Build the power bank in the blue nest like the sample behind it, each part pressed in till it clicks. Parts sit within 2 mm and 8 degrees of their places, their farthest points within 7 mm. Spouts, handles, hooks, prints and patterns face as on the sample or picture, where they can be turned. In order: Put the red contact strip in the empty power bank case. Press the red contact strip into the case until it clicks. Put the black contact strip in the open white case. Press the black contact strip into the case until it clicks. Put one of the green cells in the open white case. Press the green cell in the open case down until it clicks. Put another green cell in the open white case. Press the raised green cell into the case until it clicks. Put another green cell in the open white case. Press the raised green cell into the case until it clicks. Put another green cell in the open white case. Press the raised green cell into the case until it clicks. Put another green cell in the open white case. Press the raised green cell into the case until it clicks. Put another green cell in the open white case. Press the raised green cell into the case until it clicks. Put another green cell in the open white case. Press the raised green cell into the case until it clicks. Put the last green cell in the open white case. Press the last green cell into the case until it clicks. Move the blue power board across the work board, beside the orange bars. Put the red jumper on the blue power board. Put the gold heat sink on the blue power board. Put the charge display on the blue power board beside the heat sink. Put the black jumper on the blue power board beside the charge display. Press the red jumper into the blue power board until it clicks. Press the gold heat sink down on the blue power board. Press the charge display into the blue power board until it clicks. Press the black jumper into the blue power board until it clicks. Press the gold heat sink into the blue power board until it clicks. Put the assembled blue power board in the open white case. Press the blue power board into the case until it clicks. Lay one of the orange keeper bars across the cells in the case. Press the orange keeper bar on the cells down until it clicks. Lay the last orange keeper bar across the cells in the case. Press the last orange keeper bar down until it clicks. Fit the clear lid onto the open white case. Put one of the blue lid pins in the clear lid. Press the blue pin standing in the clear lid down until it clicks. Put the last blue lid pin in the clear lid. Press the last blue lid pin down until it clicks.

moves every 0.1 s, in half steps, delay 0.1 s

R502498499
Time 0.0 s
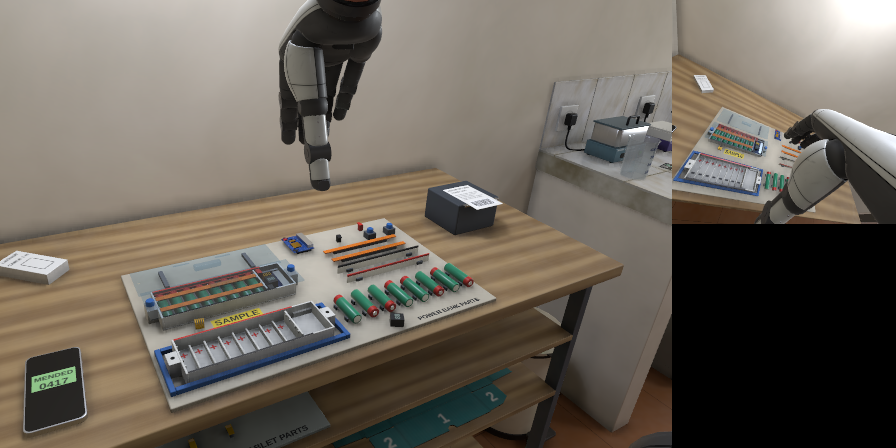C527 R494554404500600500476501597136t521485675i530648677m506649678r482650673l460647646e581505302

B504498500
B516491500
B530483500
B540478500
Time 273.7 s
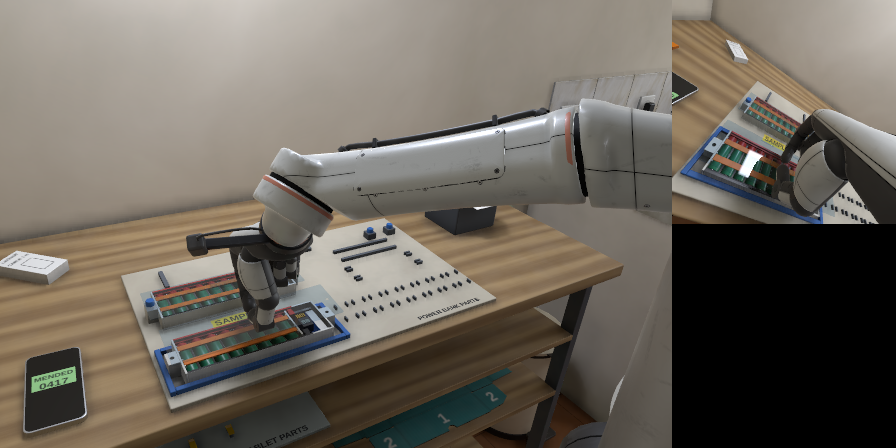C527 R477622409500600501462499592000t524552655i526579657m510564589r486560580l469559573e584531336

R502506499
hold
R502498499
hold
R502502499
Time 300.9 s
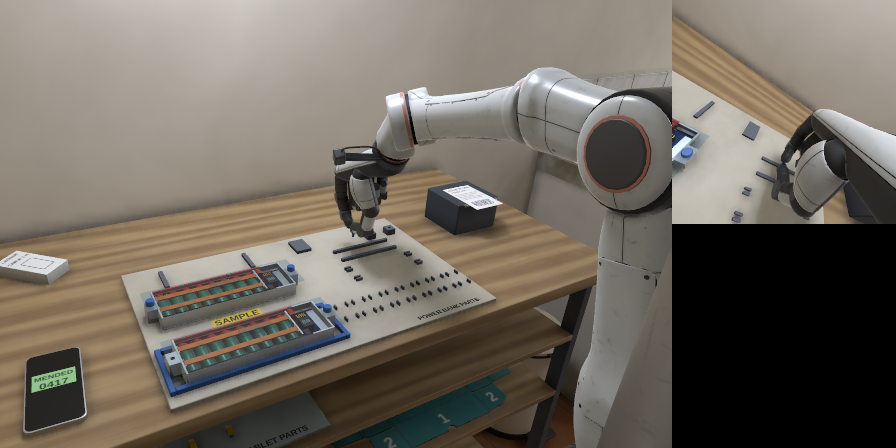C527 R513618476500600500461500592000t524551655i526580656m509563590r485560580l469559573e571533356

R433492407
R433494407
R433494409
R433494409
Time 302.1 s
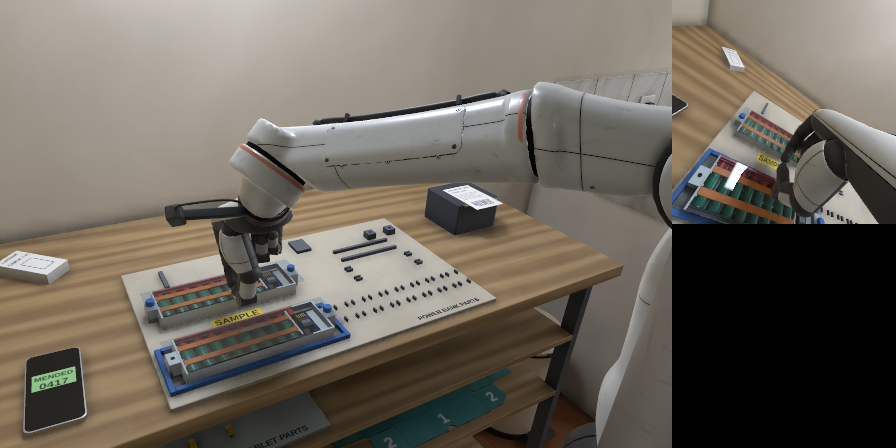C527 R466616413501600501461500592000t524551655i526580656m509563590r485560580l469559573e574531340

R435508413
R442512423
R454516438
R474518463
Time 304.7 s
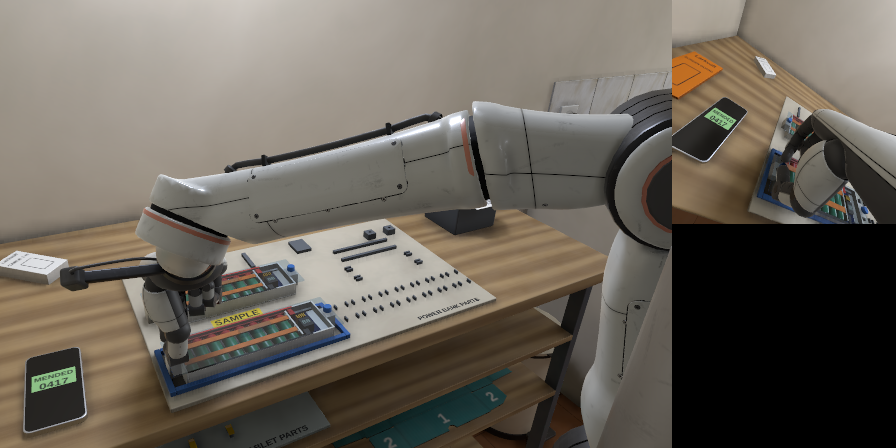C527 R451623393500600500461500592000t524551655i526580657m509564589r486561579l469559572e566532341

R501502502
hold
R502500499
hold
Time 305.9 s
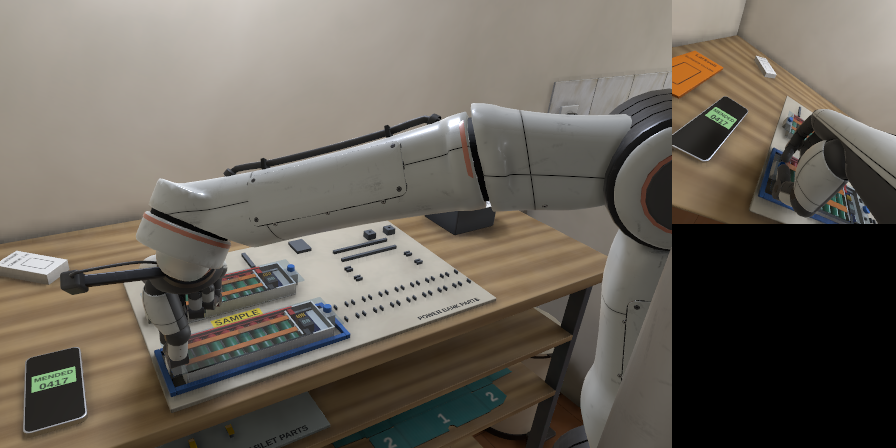C527 R450624393500600500461500592000t523552654i526580657m509564589r486561580l469559573e565532342

R502514499499500498500
hold
R504510499
hold
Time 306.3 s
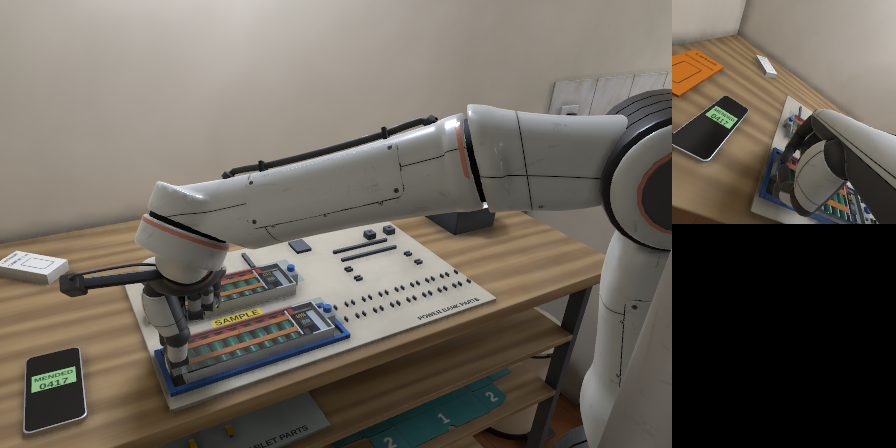C527 R450625393500600500461500592000t523553654i526580657m509564589r486561580l469559572e565532342

hold
R504504499t502508496i502491496
R504498499t500499500i500499500
Ri500501500
R504496499t500498500i500502500
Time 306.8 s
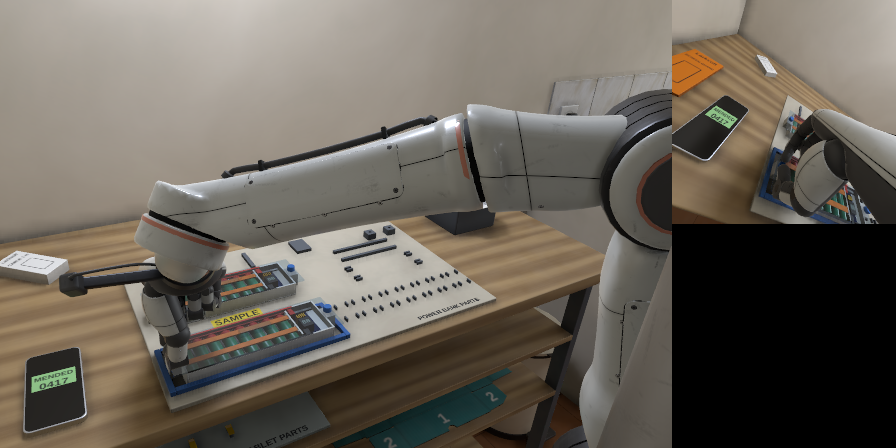C527 R450625393501600500461501592000t523553654i526580657m509564589r486561580l469559572e565532342

R502488499t500497500i500503500
R503482501t500497500i499504500m500500501r500500501l500500501
R503486501m500498507r500500504l500500504
Rt501499500i500501499m500497511r500499506l500498504
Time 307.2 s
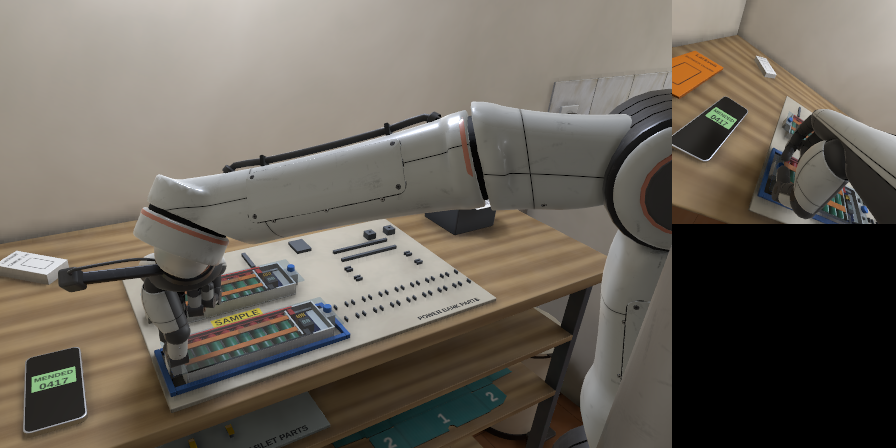C527 R451622393501600499461501592004t523549654i525584657m509564590r486561580l469559573e565532341

Rm499498511r500497509l501497508
Rt501504501i501496500m499500509r500496510l501497509
Rt500505500i500495500
Ri500495500
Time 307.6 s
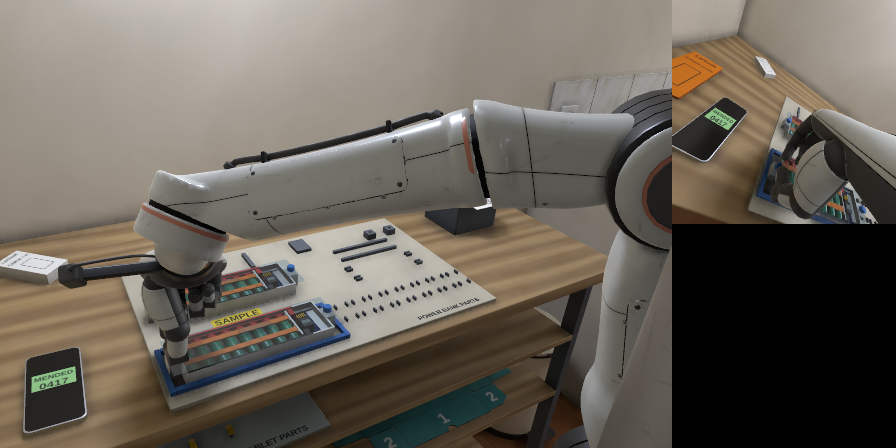C527 R451622393501600499461501592002t524550654i526584657m509561603r486558590l469556582e565532341

Rt500504500i500494500
hold
Rt500503500i501494499
Rt500503500
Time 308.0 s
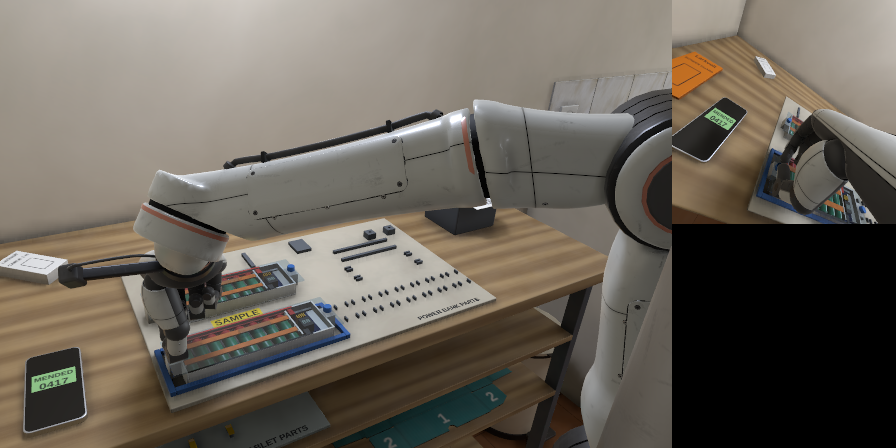C527 R451622393501600499461501592000t524555655i526577658m509561605r486557594l469555585e565532341

Rt500504500
Rt500502499i501497499l501500499
Rt500502498i501496498m500500496r500500496l501501496
hold
Rm500500495r500500496l500500496
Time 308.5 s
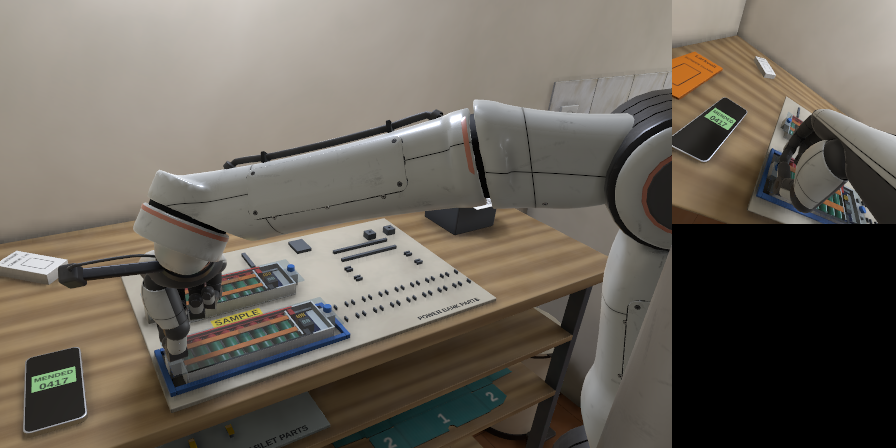C527 R451622393501600499461501592000t524557655i527575657m509562604r486557592l470556583e565532342

R503500501m500500496r500501497l500501497
R504502501m500501496
R504506501r499502498
R503508501t501502499i501498499
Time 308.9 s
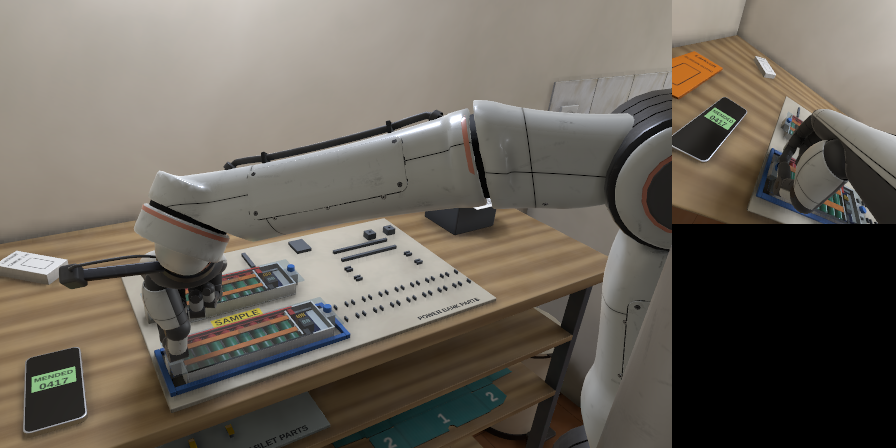C527 R451623393501600499461501592000t524557654i527574657m509562598r486557588l470557579e566532341

R503514501
R503518501t500501499r500500499
R504524499t500505498i500495498m500499501
R504532499t502513495i501487494m500499500
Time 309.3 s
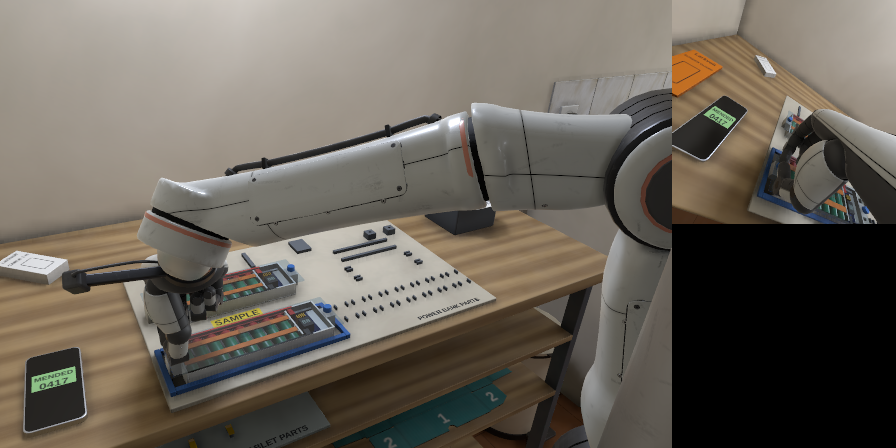C527 R451624394500600500461500592000t524557653i528574655m509563597r486558586l469557578e565532342

R504538499t504520490i503481489m500500497r500501498l500500498
R504538499t504521490m500500496r500501496l500501497
R506538498m500500496l501501497
Rm500501496r500501496l501501497
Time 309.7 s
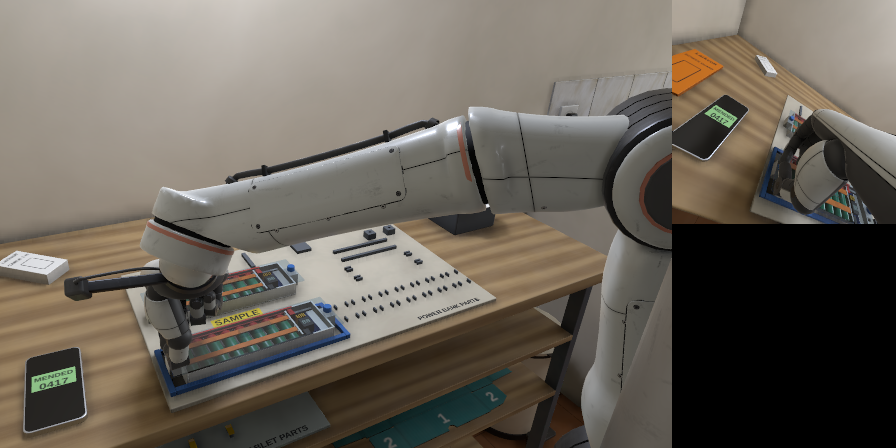C527 R450626393499600500461500592000t523558652i527572654m509562594r486559583l469558576e565532342

Rl500501497
R506538500501502496500m500501497r499502498
Rm500501498r499502498
hold
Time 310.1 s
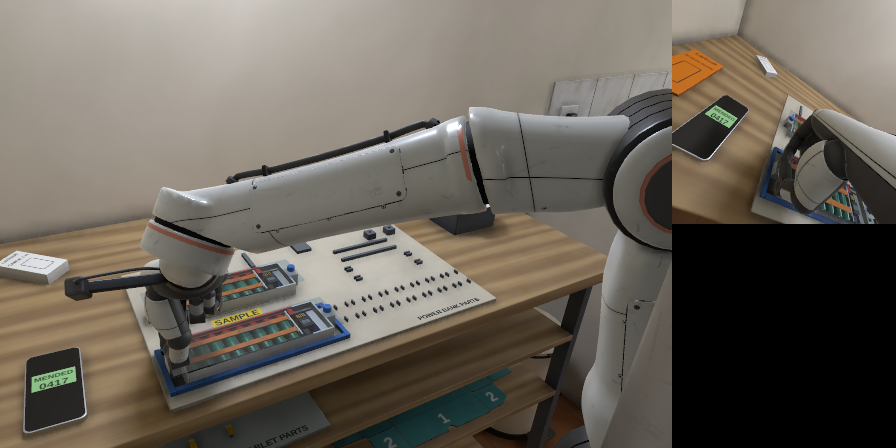C527 R450626393499600500461500592000t523558652i527572654m509563590r486561580l469559573e564532342

R506532500t504520491
R506512500t503514494i502489494m500500503r500499502l501499502
R506486500t502504499i500499500m500499506r500498505l501498505
R506468498t500490502i498513503m500500511r501495510l502496508
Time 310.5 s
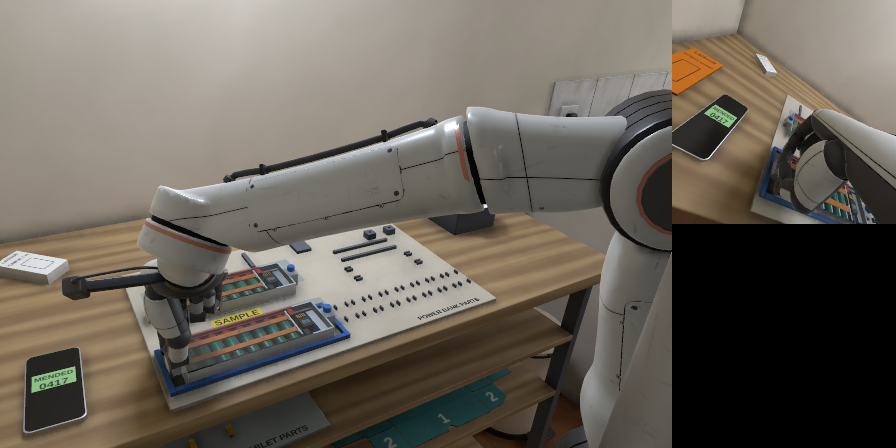C527 R451625393501600500462501592000t524558653i529573655m509564592r486560582l469558575e565532342

R508450497500500500500t500483504i497518502m500500509r500498511l501498509
R513436495496500499500t500479504i497521501m500499505r500499507
R517426494492500496500t499484501i497516500m500498506r500500503l500500503
R518428496492500496500r500500502l500500502
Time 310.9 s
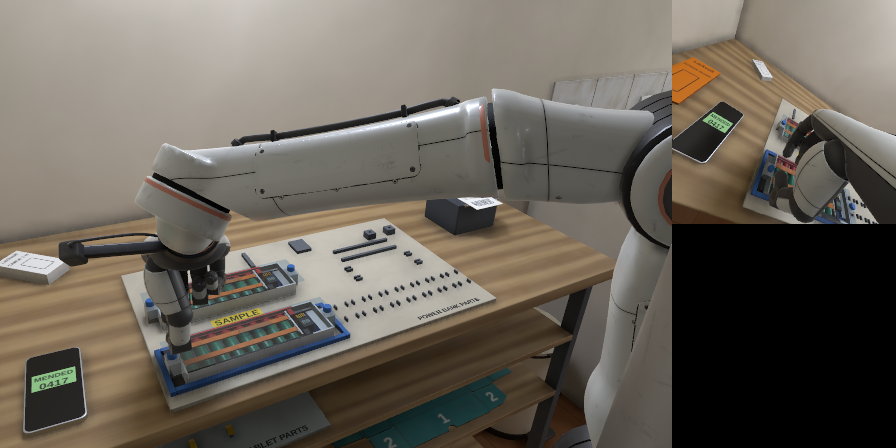C527 R453612392502600497462503592021t524537657i524596656m509562602r486557593l470556584e569531341

R515436495492500496500t500497498
R509454497
R504474499
R503488501
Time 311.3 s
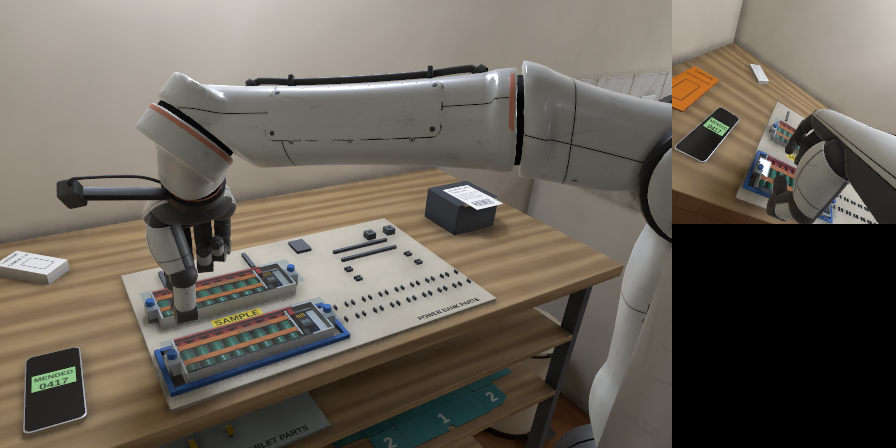C527 R455602391503600494462507592026t524534655i523600656m509561606r486557594l469556585e571531340

hold
hold
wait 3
R499500498
hold
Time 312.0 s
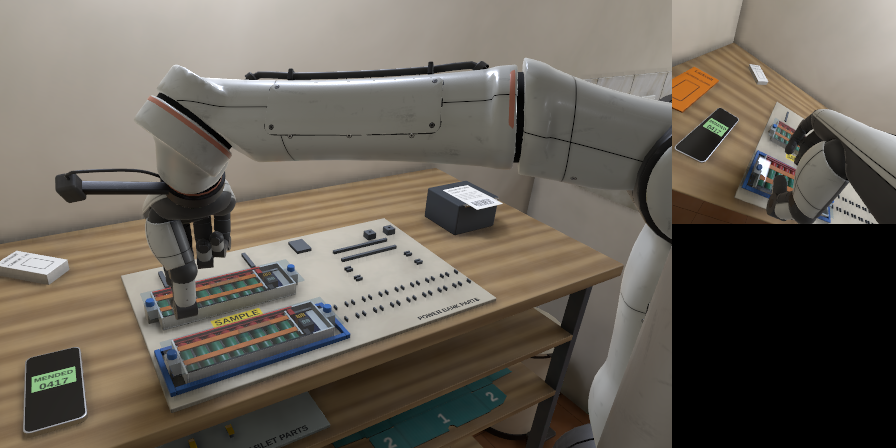C527 R455601391503600494462507592026t524534655i523600656m509561606r486557594l469556585e571531340

hold
hold
hold
hold
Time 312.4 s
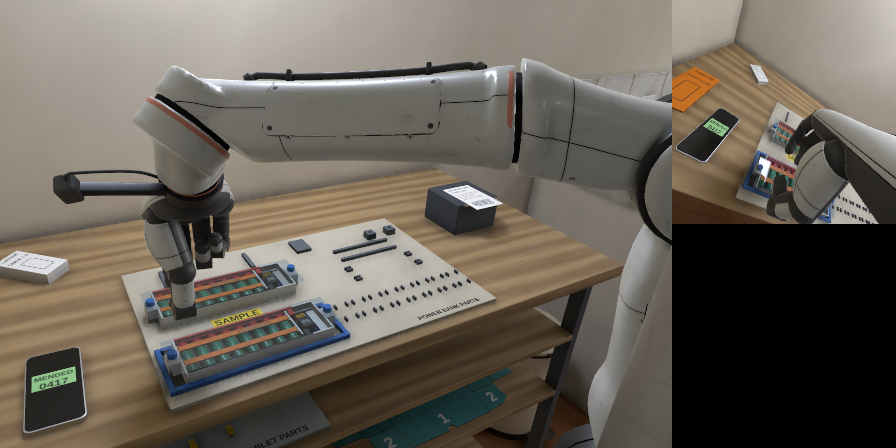C527 R455602391503600494462507592026t524534655i523600656m509561606r486557594l469556585e570531341

hold
hold
hold
hold
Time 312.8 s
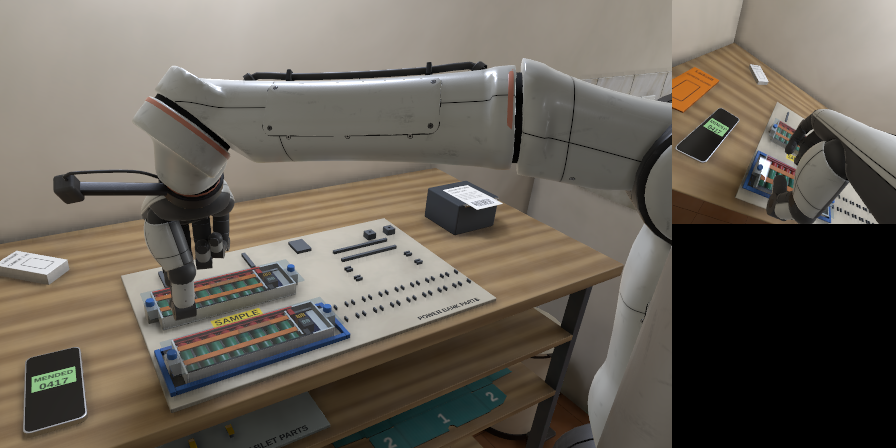C527 R455602391503600494462507592026t524534655i523600656m509561606r486557594l469556585e570531341

hold
hold
hold
hold
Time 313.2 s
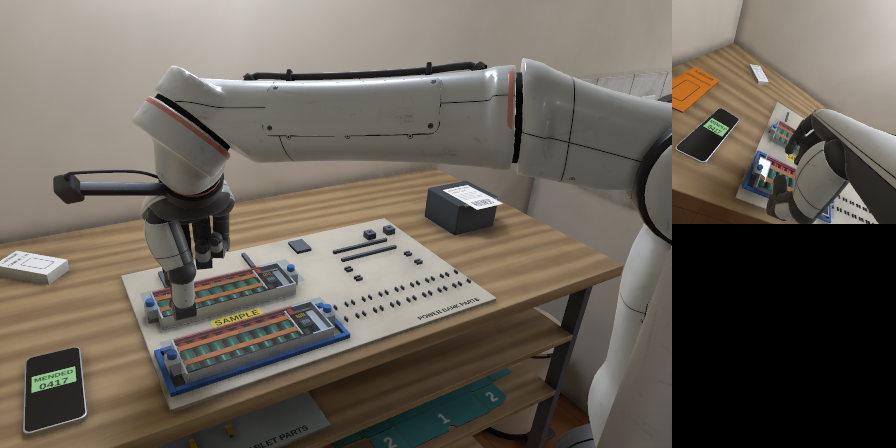C527 R455602391503600494462507592026t524534655i523600656m509561606r486557594l469556585e570531341

done
